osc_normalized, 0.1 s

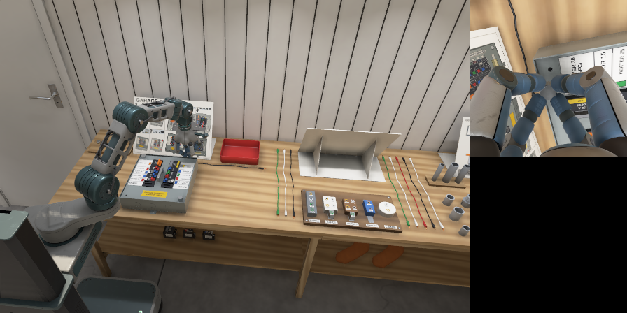R 568 -372 915, 6 -1 -100, -54 84 -4, 16, tips 0 -19 156, 18 0 156, 0 17 155, -18 0 156. Base. Camera -635 -696 1939, 76 6 -65, 9 -100 1

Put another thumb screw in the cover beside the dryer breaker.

[-0.007, -0.012, -0.010, -0.002, -0.004, 0.016, 0.98, 0.000, 0.000, 0.000, 0.000, 0.000, 0.000, 0.000, 0.000, 0.000, 0.000, 0.000, 0.000, 0.000, 0.000, 0.000]
